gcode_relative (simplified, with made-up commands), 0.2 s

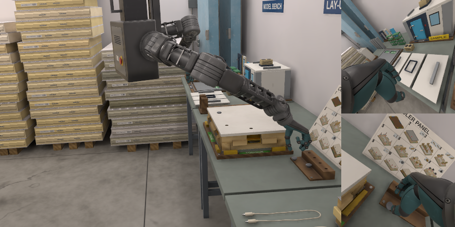R 518 -544 67, -1 0 -100, 96 -29 -1, 34, tips 15 23 124, 24 71 125, 6 71 125, -10 40 66. L 477 503 175, 1 0 -100, -77 -64 -1, 30, tips 15 -24 124, 21 -69 125, 4 -69 125, -13 -69 122. Base. Camera -388 -1622 657, 30 91 -30, 94 -33 -6

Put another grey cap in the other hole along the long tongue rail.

T1 G91 G1 X-0.4 Y0.5 Z-7.8 A-0.2 B-0.1 C0.1 S33.6
